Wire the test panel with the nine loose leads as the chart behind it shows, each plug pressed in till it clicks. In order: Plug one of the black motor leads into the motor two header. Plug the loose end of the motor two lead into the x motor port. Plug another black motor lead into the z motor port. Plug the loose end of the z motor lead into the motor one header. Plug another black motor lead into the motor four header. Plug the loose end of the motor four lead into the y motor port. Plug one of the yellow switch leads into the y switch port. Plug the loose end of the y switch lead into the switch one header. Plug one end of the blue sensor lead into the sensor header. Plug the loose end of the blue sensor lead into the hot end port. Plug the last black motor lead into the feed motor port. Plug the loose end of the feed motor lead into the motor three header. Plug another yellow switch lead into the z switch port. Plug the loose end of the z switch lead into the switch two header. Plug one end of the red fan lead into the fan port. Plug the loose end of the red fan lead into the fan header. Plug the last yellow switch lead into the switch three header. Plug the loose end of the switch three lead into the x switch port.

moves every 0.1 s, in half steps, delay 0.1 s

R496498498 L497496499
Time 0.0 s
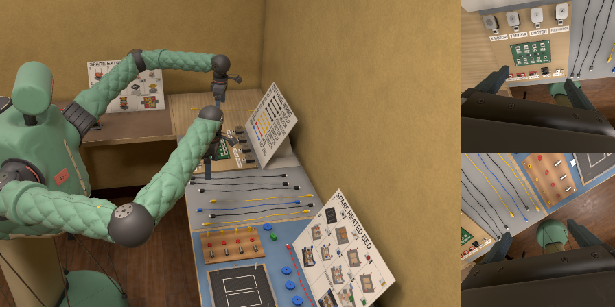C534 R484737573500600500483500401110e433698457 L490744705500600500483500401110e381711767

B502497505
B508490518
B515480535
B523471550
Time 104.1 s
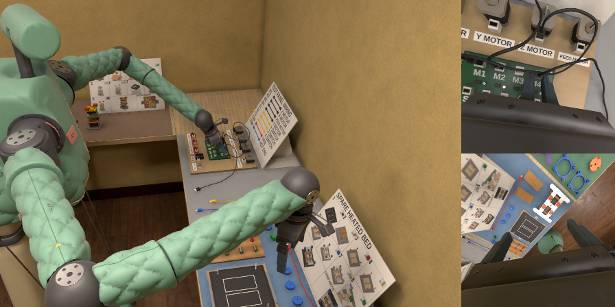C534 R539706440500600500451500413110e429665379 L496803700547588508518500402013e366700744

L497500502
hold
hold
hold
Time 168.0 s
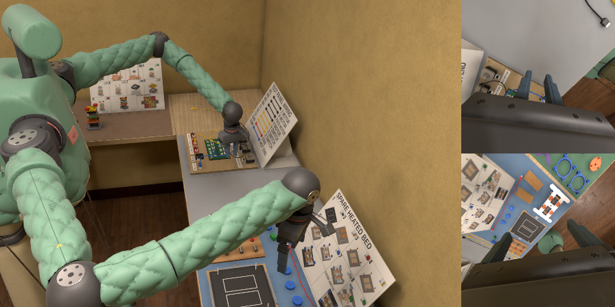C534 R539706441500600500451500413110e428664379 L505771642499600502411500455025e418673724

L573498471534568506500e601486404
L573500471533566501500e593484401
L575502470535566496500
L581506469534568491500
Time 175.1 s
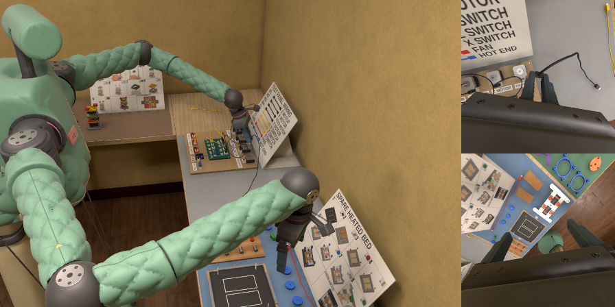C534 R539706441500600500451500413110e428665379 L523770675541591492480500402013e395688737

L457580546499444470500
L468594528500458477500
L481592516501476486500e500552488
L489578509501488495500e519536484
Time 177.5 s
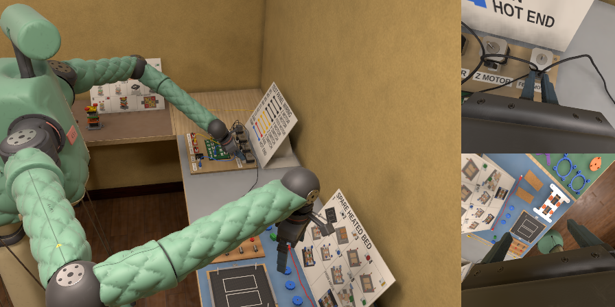C534 R539706441500600500451500413110e429665379 L518801684558580510518500402013e385707737

L495522503
L496520500
L496516500
L496506500
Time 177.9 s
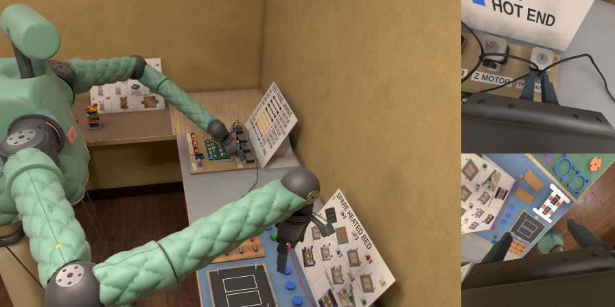C534 R539706440500600500451500413110e429665379 L518802684559580510518500402013e385707737

L498498501
L498496501e516494495
hold
hold
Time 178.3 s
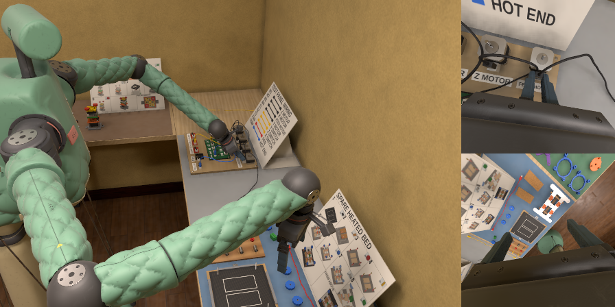C534 R539706441500600500451500413110e429665379 L518802684557581510518500402013e385706737

hold
L498496501500500500511
hold
hold
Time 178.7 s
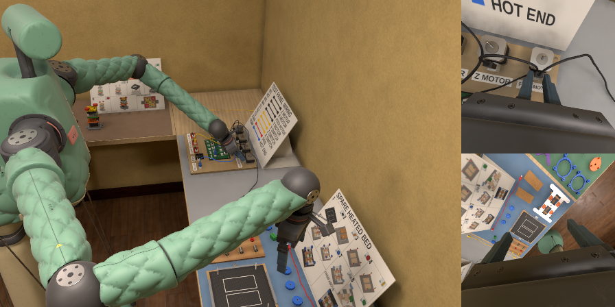C534 R539706441500600500451500413110e428665379 L518802684557581510518500402024e386706737

hold
L494498501
L484492500
L476482498
L475456496
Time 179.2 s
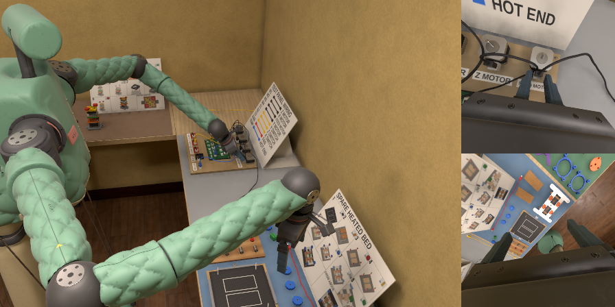C534 R539706441500600500451500413110e428665379 L517802684557581510518500402024e385706737

L480430493498500501500
L485404486498496508500e507460508
L487394470495490519500e530456499
L491404449492482535500e563462484
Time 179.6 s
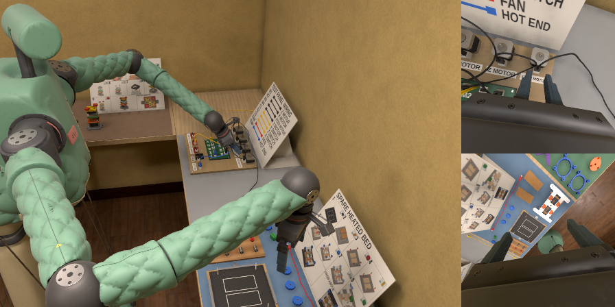C534 R539706441500600500451500413110e428665379 L513788682555583510519499402024e381700740

L492424431486476548500
L493450413481474555500
L492468403479472559500
L491486401476472558500e611508437
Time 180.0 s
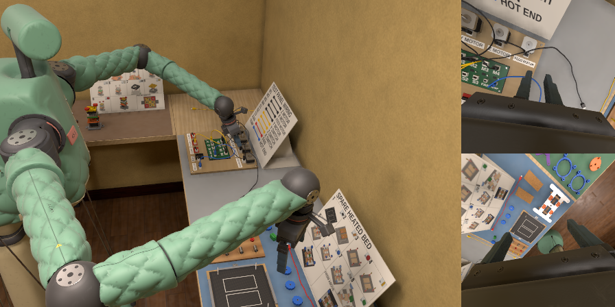C534 R539706440500600500451500413110e428665379 L511772669526596508534499406024e395693736

L491494401472470558500
L492502400466468557500
L492516403464470554500
L493528405463470552500
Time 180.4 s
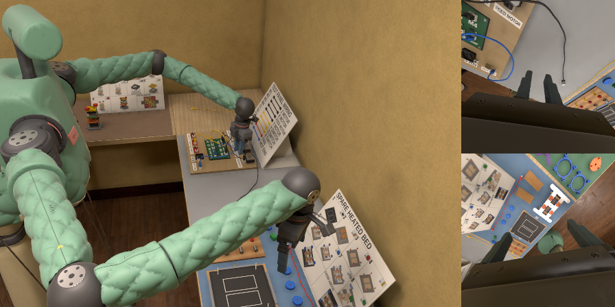C534 R539706441500600500451500413110e428665379 L510771648485598490554499416024e413697724

L496538410461470548500
L497550411457470546500e542580434
L498560418456472540500
L500566426461474532500
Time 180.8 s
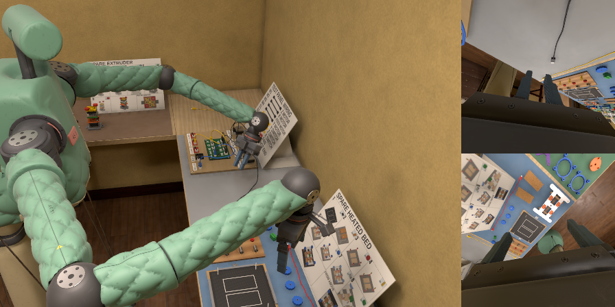C534 R539706441500600500451500413110e428665379 L510779629458580458571500430024e423711713

L500566437469480525500
L499556452479488515500
L499544466490494506500
L499524482497496502500
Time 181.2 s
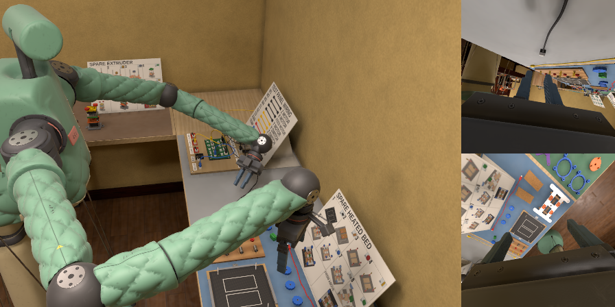C534 R539706441500600500451500413110e428665379 L510793615452559435581500441024e425727702

hold
hold
L498498504
hold
hold
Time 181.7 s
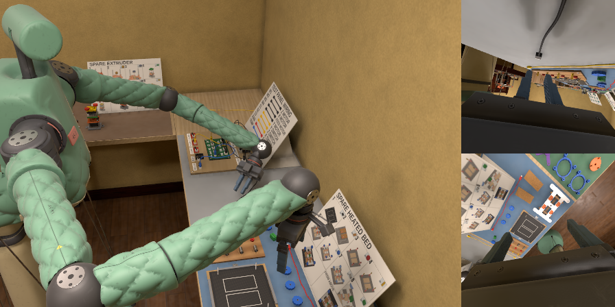C534 R539706441500600500451500413110e428665379 L511796612453557433582500442024e425729700

L488512491
L476528479500498500500e504516484
L469544472500496500500e502522483
L472546472
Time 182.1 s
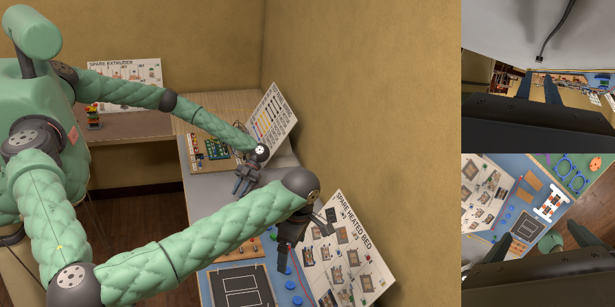C534 R539706441500600500451500413110e428665379 L508801609453557433582500443024e424731700

L478546478
L487534487
L492518495
hold
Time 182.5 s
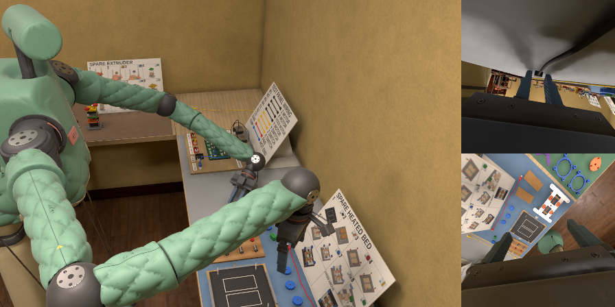C534 R539706441500600500451500413110e428665379 L505809605454557432583500444024e423735698

hold
L496502500502498499475
hold
hold
hold
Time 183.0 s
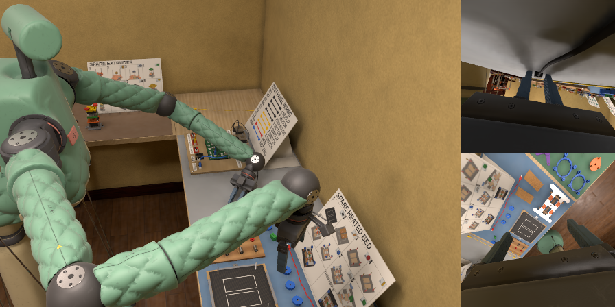C534 R539706441500600500451500413110e428665379 L504809605455558432583500444017e423735698

hold
hold
L496476509
L494446522503502498500
L497416546511508491500
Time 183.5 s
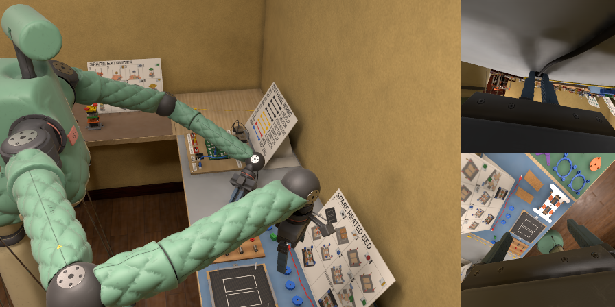C534 R539706441500600500451500413110e428665379 L504808606455558432583500444013e422735699

L493404567519514484500e505424544
L492402586527518479500
L493408595531522475500
L493422602536524470500
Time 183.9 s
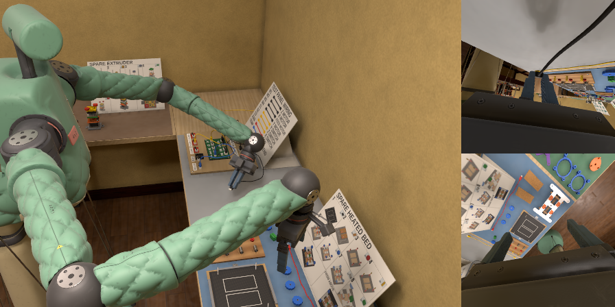C534 R539706441500600500451500413110e428665379 L503790618456570444578499438013e420720711

L491436607535526465500
L491450612536526463500e469434546
L489460615534526459500e458440548
L488470614533528457500e448448549
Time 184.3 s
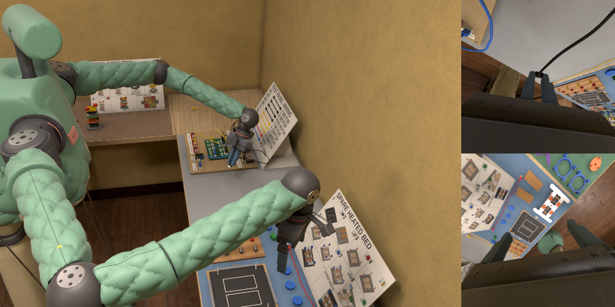C534 R539706441500600500451500413110e428665379 L502777640468591472566499425013e413704723

L487476617532528456500e436458549
L486482615528528453500e424466549
L486482618527528452500
L484486619524526451500
